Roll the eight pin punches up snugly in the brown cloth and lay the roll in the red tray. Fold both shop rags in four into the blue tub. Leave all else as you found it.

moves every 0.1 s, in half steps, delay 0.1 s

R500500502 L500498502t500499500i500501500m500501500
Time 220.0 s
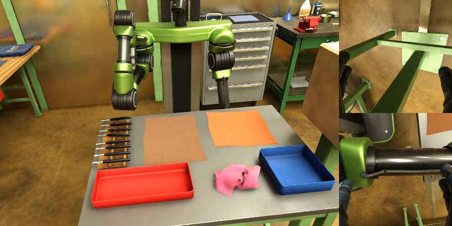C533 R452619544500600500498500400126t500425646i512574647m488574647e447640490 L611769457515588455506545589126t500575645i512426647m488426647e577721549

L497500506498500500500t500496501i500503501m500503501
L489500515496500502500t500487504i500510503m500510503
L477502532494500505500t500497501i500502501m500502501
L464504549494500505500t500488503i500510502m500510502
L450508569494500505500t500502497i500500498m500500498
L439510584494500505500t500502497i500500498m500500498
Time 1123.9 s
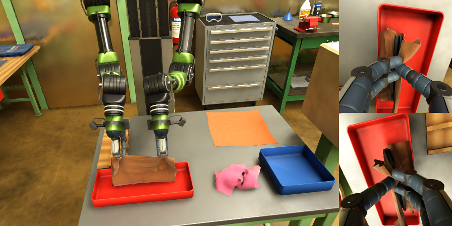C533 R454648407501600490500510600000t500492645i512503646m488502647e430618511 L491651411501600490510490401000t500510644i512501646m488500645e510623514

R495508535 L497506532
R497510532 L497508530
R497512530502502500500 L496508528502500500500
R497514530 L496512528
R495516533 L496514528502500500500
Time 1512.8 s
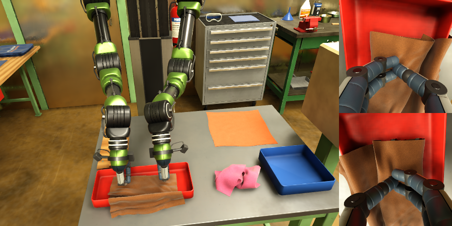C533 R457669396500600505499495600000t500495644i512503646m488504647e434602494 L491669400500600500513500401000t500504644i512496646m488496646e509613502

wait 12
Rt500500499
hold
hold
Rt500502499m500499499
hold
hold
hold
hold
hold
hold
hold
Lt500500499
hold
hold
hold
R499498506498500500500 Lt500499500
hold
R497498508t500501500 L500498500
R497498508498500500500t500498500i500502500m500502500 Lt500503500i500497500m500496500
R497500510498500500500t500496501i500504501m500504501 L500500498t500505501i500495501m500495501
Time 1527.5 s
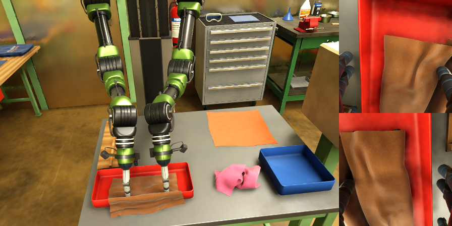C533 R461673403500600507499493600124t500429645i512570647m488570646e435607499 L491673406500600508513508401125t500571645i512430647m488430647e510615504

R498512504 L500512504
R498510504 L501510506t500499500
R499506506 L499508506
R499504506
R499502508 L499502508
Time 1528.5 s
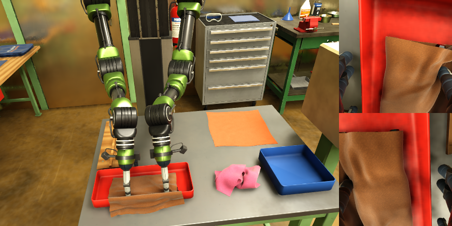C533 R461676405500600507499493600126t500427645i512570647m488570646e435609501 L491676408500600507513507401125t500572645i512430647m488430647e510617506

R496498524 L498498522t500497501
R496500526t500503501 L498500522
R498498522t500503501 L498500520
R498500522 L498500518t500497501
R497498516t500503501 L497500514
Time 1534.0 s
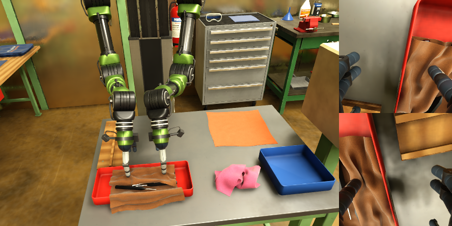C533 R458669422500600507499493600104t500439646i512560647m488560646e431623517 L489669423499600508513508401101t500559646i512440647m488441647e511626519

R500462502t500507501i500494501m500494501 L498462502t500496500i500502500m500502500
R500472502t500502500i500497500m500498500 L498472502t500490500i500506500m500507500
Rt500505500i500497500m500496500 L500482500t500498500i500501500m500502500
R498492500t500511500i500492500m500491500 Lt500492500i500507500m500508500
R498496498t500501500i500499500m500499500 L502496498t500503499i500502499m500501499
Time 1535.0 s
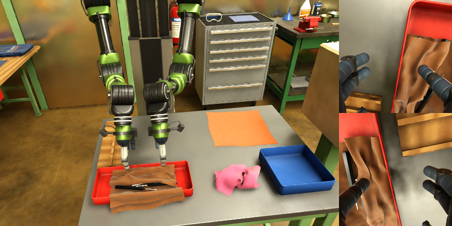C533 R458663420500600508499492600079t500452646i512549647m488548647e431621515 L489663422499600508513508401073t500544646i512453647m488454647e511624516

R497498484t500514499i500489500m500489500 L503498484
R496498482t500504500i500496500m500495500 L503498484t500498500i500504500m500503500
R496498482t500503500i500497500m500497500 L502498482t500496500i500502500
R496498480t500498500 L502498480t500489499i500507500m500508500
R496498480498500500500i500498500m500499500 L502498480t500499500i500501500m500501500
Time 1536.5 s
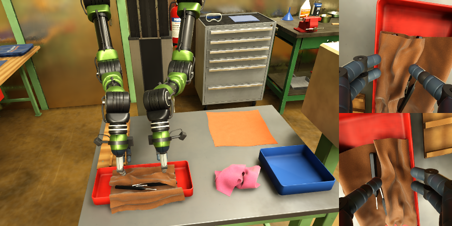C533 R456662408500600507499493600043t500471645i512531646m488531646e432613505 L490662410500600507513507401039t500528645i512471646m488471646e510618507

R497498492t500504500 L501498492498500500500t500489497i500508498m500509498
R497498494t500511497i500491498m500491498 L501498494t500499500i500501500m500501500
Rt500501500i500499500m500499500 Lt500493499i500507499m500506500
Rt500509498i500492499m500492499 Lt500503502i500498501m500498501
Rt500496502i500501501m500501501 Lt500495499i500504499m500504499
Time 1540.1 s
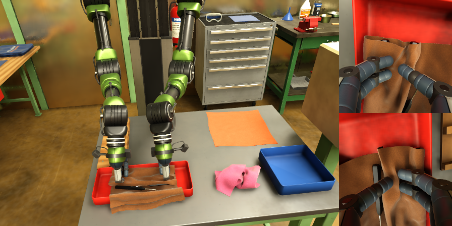C533 R453673405500600507499493600009t500487644i512513645m488513645e431612503 L492674407499600506513506401009t500514644i512487645m488487645e510617506

R498498504 L501498506i500499501m500499501
Rt500499500 L501500506502500500500m500499501
hold
hold
hold
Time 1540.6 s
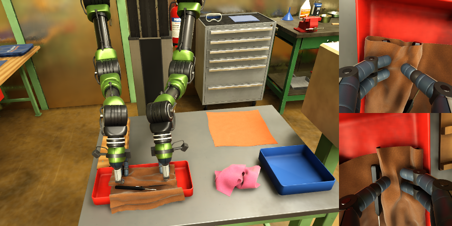C533 R453673405500600508499492600014t500484645i512515647m488515646e431612503 L492673408499600506513506401015t500517646i512485646m488484647e510618507

hold
Li500498501
hold
hold
hold
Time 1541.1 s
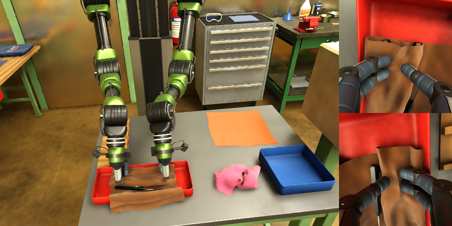C533 R453673405500600508499492600014t500484645i512515647m488515646e431612503 L492673408500600507513507401015t500517646i512486646m488484647e510617506

R500498502502500500500m500501500 L500500500t500502500i500495501m500498500
R500496502504500500500t500499500i500501500 L500498500502500500500t500504500i500493501m500497500
R500496500506500501500 L500498496504500502500i500492501m500497500
R500496500506500501500t500499500i500501500m500501500 L502498496t500503500i500492501m500497500
R500498500506500499500t500499500i500501500m500501500 L501496494504500502500t500503500i500494500m500497500
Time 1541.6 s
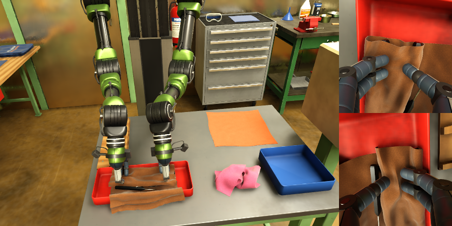C533 R453673405500600509499491600015t500483645i512516647m488516646e431611502 L492673408499600508513508401021t500520646i512481647m488482647e510617506

R500498500506500499500 Lt500503500i500499500
L500498498502500500500t500503500i500502500
R500500502 L500500500502500500500
R500504504 L500502502t500501500
Rt500501500i500499500 L500504502t500499500i500502500m500502500
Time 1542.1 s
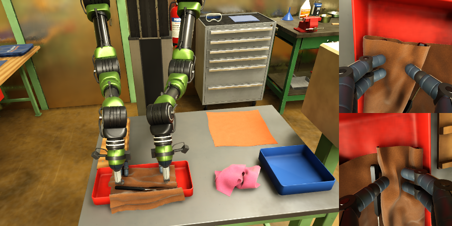C533 R453673405500599513499487599017t500482646i512517647m488516646e432608499 L492673407499599510513510401028t500523645i512478647m488479647e510615503

Rt500506498i500495499m500496499 Lt500495499i500505499m500505499
R498500504t500511496i500491497m500492497 L500502504t500490497i500509497m500509497
R499500506t500517492i500486494m500486495 L499502506t500483493i500514495m500514495
R499500506t500518491i500485494m500485494 Lt500485494i500512496m500512496
R499500508t500513493i500488495m500488495 L499500506t500505503i500496502m500495502
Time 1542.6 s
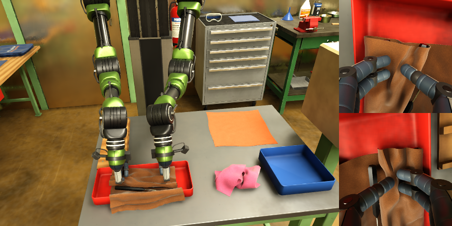C533 R453674405500599513499487599000t500493641i512508644m488509644e432608499 L492674407499599511513511401009t500513642i512487644m488488644e510615503

R501498508t500509496 Lm500492504
R501498508t500509496m500492497 L501498506t500504503i500498502m500498502
Ri500492497 L501500508t500492498i500506499m500506499
Rt500509496i500491497m500491497 L501502508t500484493i500513496m500512496
L499502508t500499502i500502502m500501502
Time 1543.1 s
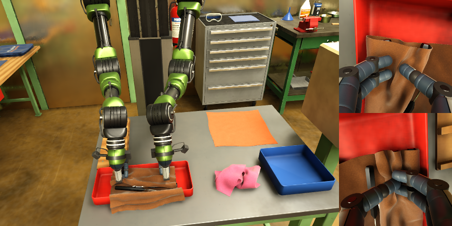C533 R453674406500599513499487599000t500499639i512504643m488504643e431609500 L492674408499599510513510401006t500512644i512488645m488490645e510615504

Rt500510495i500490496 L499500508t500508504i500499503m500499503
Rt500511495m500490496 Li500500502m500500502
L499500508i500504501m500503501
Rt500511494i500490495 Li500505500m500503501
Rt500512494i500489495m500489495 Li500505500m500503501
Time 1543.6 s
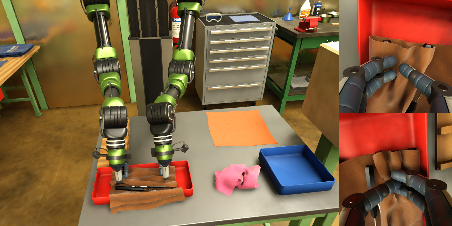C533 R453674406500599513499487599000t500499640i512503644m488503644e431609500 L492674408499599510513510401003t500514645i512493647m488495646e510616505

Li500505500m500503501
Lt500492497i500505497m500503498
Rt500512493i500488494m500488494 Lt500483493i500512494m500510495
Lt500476488i500517490m500515491
Lt500481490i500515492m500513493
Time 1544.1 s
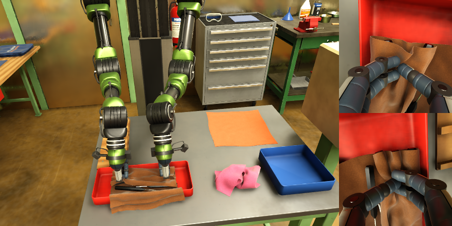C533 R453674406500599513499487599000t500499641i512503644m488503644e431609500 L492674409499599510513510401000t500510644i512498646m488500645e510616505

Lt500486493i500512494m500508496
Lt500490496i500509496m500505498
hold
Lt500489495i500510495m500506497
Lt500488495i500511495
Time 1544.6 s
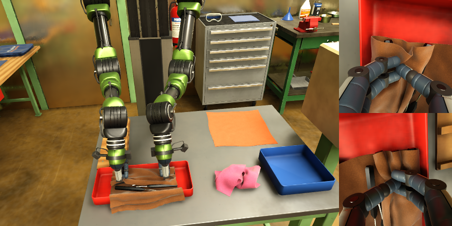C533 R453674406500599513499487599000t500499641i512503644m488503644e431609500 L492674409499599510513510401000t500509644i512498646m488502645e510616505

Lt500488494m500507496
Lt500487494i500512494m500508496
Lt500486493m500508495
Lt500485493i500513493m500509495
Lt500485492i500514493
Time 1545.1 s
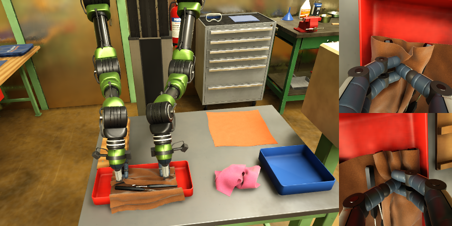C533 R453674406500599513499487599000t500499641i512503644m488503644e431609500 L492674409499599510513510401000t500509644i512498646m488502644e510616505

Lt500484492m500510495
Lt500485492m500509495
Lt500486493i500513493
Lt500485493
Lt500484492i500514493m500510495
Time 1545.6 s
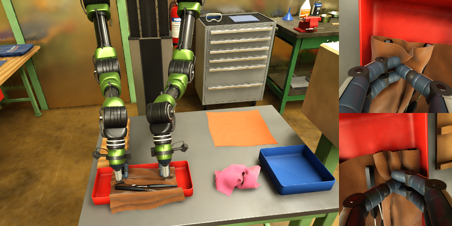C533 R453674406500599513499487599000t500499641i512503644m488503644e431609500 L492674409499599510513510401000t500509643i512498646m488502644e510616505

Li500515492m500510494
Lt500483491m500511494
Lt500482491i500516492
Lt500482490i500516491m500512493
hold
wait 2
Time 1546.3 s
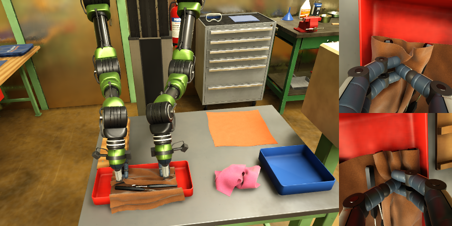C533 R453674406500599513499487599000t500499641i512503644m488503644e431609500 L492674409499599510513510401000t500509643i512498646m488502644e510616505

hold
hold
hold
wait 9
Li500516492
hold
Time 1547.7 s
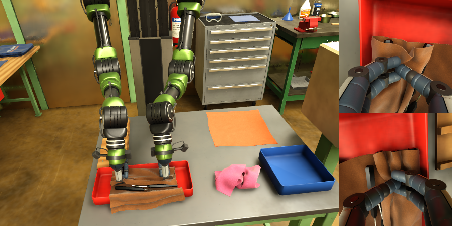C533 R453674406500599513499487599000t500499641i512503644m488503644e431609500 L492674409499599510513510401000t500509643i512499645m488502644e510616505

hold
hold
hold
hold
hold
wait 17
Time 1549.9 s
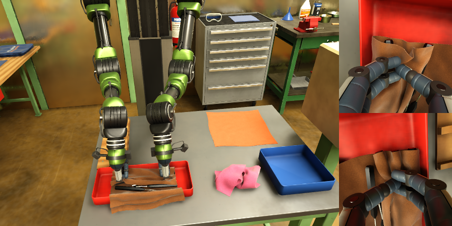C533 R453674406500599513499487599000t500499641i512503644m488503644e431609500 L492674409499599510513510401000t500509643i512499645m488502644e510616505

hold
hold
hold
hold
hold
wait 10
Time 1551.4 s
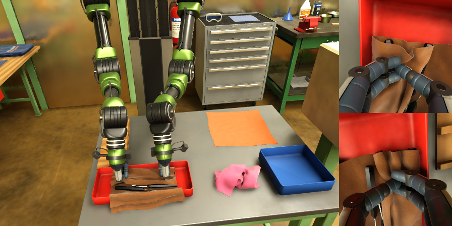C533 R453674406500599513499487599000t500499641i512503644m488503644e431609500 L492674409499599510513510401000t500508643i512499645m488502644e510616505

hold
hold
hold
hold
hold
hold
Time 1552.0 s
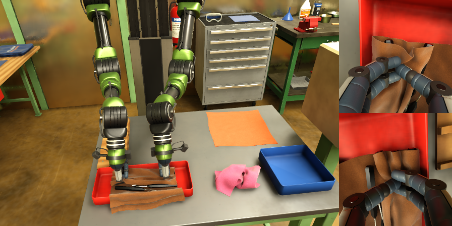C533 R453674406500599513499487599000t500499641i512503644m488503644e431609500 L492674409499599510513510401000t500508643i512499645m488502644e510616505

hold
hold
hold
hold
hold
hold
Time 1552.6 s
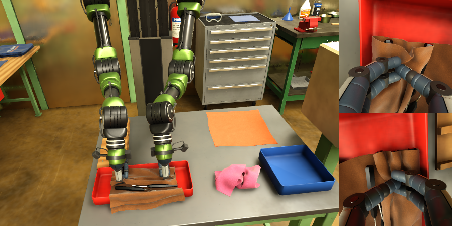C533 R453674406500599513499487599000t500499641i512503644m488503644e431609500 L492674409499599510513510401000t500508643i512499645m488502644e510616505

hold
hold
hold
hold
hold
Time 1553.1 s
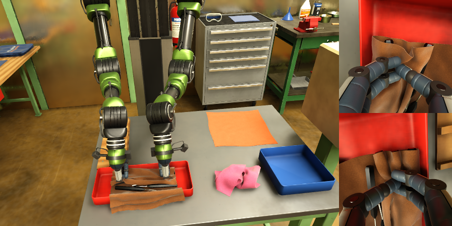C533 R453674406500599513499487599000t500499641i512503644m488503644e431609500 L491674409499599510513510401000t500508643i512499645m488502644e510616505

hold
hold
hold
hold
hold
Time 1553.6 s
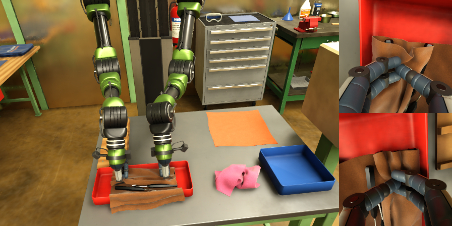C533 R453674406500599513499487599000t500499641i512503644m488503644e431609500 L491674409499599510513510401000t500508643i512499645m488502644e510616505

hold
hold
hold
hold
hold
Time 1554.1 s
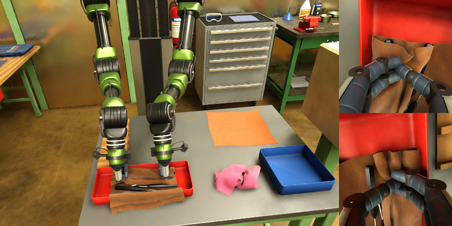C533 R453674406500599513499487599000t500499641i512503644m488503644e431609500 L491674409499599510513510401000t500508643i512499645m488502644e510616505

hold
hold
hold
hold
hold
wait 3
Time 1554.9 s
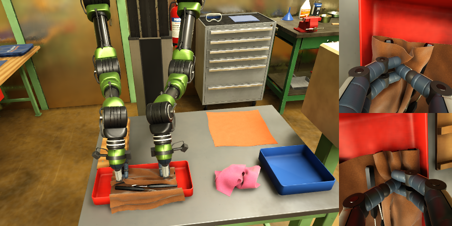C533 R453674406500599513499487599000t500499641i512503644m488503644e431609500 L491674409499599510513510401000t500508643i512499645m488502644e510616505

hold
R498494504498500500500 L500498504496500500500
R499490506494500499500 L501494506494500499500
R499482508492500499500 L501486506492500499500
R499476508490500499500 L501478508492500499500
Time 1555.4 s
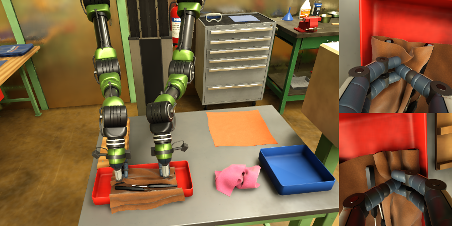C533 R453673406500599511499489599000t500499641i512503644m488503644e431610501 L492673409499600509513509401000t500508643i512499645m488502644e510617506

R499472510490500499500 L501472508490500499500m500511494
R499472508490500499500 L499472508490500499500
R497476510492500499500 L499476508490500499500
R497480508492500499500 L499480506492500499500
hold
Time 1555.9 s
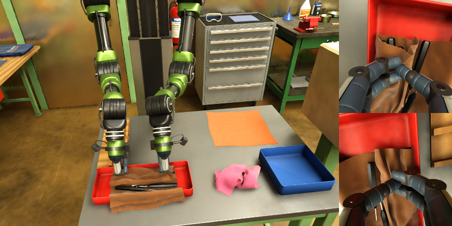C533 R453668408501600505499495600000t500499641i512503644m488503644e430615506 L491669410500600502513502401000t500508643i512499645m488503643e511620510

R498494504496500500500
R500496502 L500496502
Rt500510495i500490496m500490496
Rt500504498i500495498m500495498
Rt500498501i500500501m500501500
Rt500494503i500503502m500504502
